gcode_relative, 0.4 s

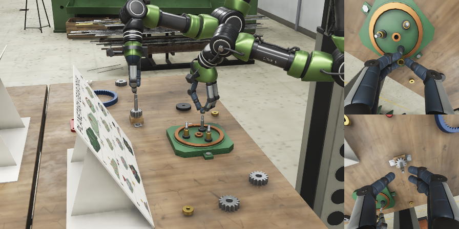R 576 -33 137, 0 -9 -100, -5 -100 9, 28, tips 0 -23 146, 12 22 147, -12 22 147. L 366 88 103, 0 0 -100, 69 -73 0, 6, tips 0 14 145, 12 -9 146, -12 -10 147. Base. Camera 565 1309 622, -8 -91 -41, -100 8 0

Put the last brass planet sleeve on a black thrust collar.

T1 G91 G1 X-2.6 Y-1.2 Z-30.0 A0.0 B0.0 C0.0 S27.6
T2 G91 G1 X-0.5 Y0.9 Z-14.5 A0.0 B0.0 C0.0 S0.0
